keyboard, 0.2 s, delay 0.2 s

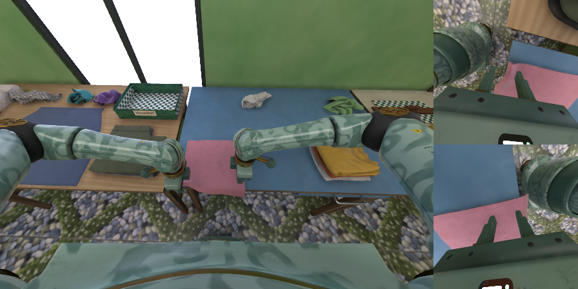R 92 541 237, 0 100 -3, -3 -3 -100, 42. L -136 544 203, 0 100 -1, 3 1 100, 42. Base. Head 0 54. Camera 1370, 0 81 58, 100 0 0

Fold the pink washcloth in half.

R> d3 r9 w25 L> r12 w34
